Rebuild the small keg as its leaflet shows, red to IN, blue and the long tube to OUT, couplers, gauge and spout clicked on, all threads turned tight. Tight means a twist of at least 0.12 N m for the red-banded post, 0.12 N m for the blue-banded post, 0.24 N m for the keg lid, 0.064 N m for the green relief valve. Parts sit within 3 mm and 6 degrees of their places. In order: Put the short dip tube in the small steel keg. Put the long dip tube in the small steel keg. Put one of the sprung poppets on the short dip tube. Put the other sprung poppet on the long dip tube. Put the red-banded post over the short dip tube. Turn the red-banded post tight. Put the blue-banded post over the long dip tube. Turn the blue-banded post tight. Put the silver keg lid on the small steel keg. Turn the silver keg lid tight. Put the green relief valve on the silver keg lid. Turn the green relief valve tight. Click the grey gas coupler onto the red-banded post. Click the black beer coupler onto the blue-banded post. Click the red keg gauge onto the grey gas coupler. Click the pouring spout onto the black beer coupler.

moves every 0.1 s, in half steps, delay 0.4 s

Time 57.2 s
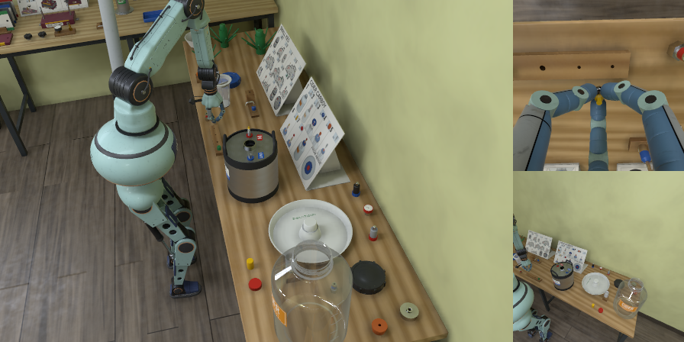C542 R433841715500600501533499594005t500490646i510505646m491505646e424693698

R546434414498508501500
R545436412498508501500
R545436412497508499500
R542436411497508499500
R542436411498508501500
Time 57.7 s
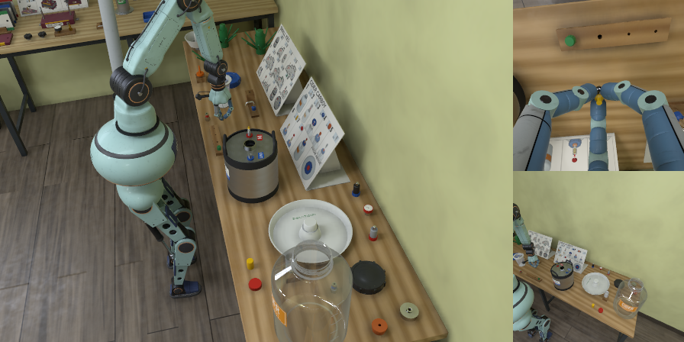C542 R445822693500600501540499591005t500490646i510505646m491505646e426676675

R542436409498508501500
R539438408497508499500
R538440406497508499500
R541448400498508501500
R539464397498508501500
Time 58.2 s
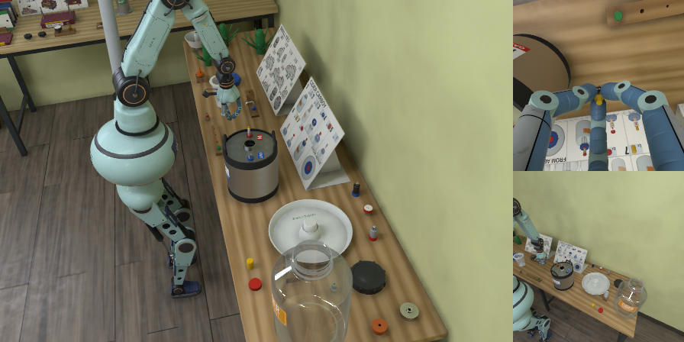C542 R457805668500600501547499588005t500490646i510505646m491505646e419664654

R539480390497508499500
R538494389496508500500
R536502387496508501500
R534506388498508501500m504499498
R528510401497506499500
